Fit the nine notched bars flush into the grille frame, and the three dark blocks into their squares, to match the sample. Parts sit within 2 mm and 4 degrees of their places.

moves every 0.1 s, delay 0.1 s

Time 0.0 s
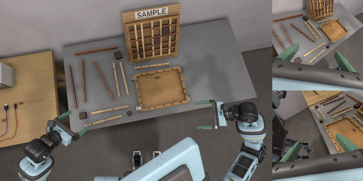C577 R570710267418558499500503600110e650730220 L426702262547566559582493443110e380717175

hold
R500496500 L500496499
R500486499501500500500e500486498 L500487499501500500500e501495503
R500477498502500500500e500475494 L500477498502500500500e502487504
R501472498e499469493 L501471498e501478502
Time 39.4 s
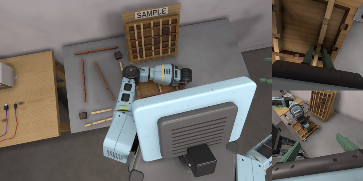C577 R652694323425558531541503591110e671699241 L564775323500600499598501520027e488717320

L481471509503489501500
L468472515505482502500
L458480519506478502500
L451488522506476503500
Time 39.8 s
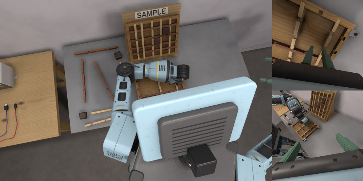C577 R652694323425558531541503591110e671699241 L551764328497600506590500543027e476712323

L449491522506475503500
L448493521505476504500
L448495520504477505500
L448497520504478505500
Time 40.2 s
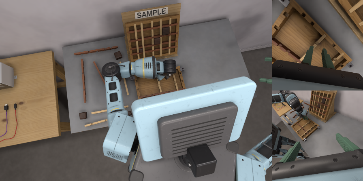C577 R652694323425558531541503591110e671699241 L528760337488599511568500573027e459709321

L448498520504479505500
L447499519503480505500e467490491
L446500519503481505500
L447500519502481505500
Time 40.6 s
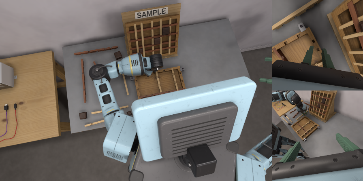C577 R652694323425558531541503591110e671699241 L504760346478597511542500591027e444705316

L447500519501482505500
L447499520501484504500
L447499520502485504500
L447500521501486504500
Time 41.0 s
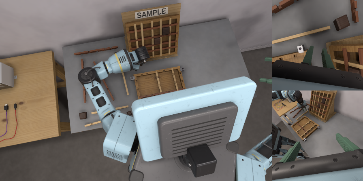C577 R652694323425558531541503591110e671699241 L480759354469595505518500598027e432702311

L447500521501487504500
L448500522501488504500
L449501523500489503500
L449501525500490503500e494493497
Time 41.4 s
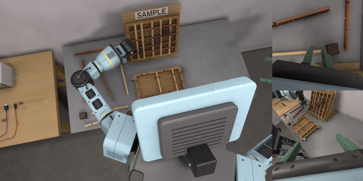C577 R652694323425558531541503591110e671699241 L457760364464593499499500600027e426700307

L449502526500491503500e497493500
L450502527500492502500
L451504528501494502500
L454504529501495502500
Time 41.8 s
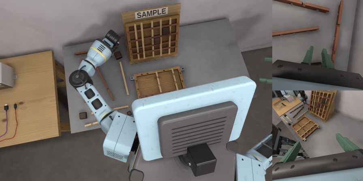C577 R652694323425558531541503591110e672699241 L434761375461592494486500599027e427698308

L459506529500496501500
L465508527501498501500
L472511522501499501500
L479513517
